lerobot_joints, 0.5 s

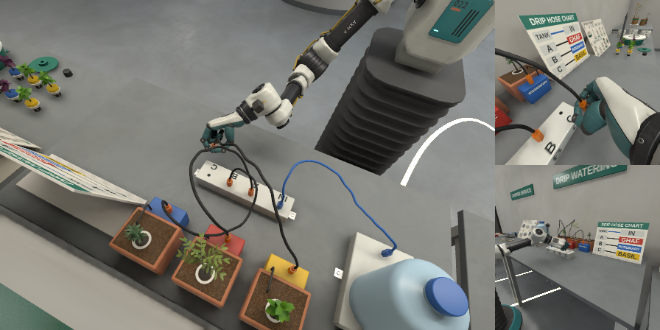R joints 11 26 86 -15 -50 100, 559 -478 87, 67 8 -73, 25 -96 13, 0, tips 17 41 107, 19 51 109, 7 45 63, -10 42 58, -22 41 52. Torso joints 365. Base. Camera 925 -256 681, -53 -16 -83, -41 91 9
{"j1.pos": 10.6, "j2.pos": 25.7, "j3.pos": 86.3, "j4.pos": -15.4, "j5.pos": -49.8, "j6.pos": 99.9, "grip.pos": 0, "thumb_x.pos": 17.2, "thumb_y.pos": 41.3, "thumb_z.pos": 107.0, "index_x.pos": 18.9, "index_y.pos": 51.4, "index_z.pos": 109.4, "middle_x.pos": 6.6, "middle_y.pos": 44.8, "middle_z.pos": 63.0, "ring_x.pos": -10.0, "ring_y.pos": 42.3, "ring_z.pos": 57.9, "little_x.pos": -21.8, "little_y.pos": 41.2, "little_z.pos": 52.4, "t1.pos": 364.7, "forward.pos": 0.0, "left.pos": 0.0, "turn_left.pos": 0.0}

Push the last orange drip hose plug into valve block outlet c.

{"j1.pos": 14.2, "j2.pos": 18.3, "j3.pos": 85.2, "j4.pos": -30.0, "j5.pos": -61.1, "j6.pos": 74.6, "grip.pos": 0, "thumb_x.pos": 18.4, "thumb_y.pos": 46.8, "thumb_z.pos": 103.9, "index_x.pos": 20.1, "index_y.pos": 46.6, "index_z.pos": 105.1, "middle_x.pos": 6.6, "middle_y.pos": 44.4, "middle_z.pos": 64.5, "ring_x.pos": -9.9, "ring_y.pos": 42.2, "ring_z.pos": 58.2, "little_x.pos": -21.3, "little_y.pos": 40.6, "little_z.pos": 52.7, "t1.pos": 364.7, "forward.pos": 0.1, "left.pos": -0.1, "turn_left.pos": 0.0}
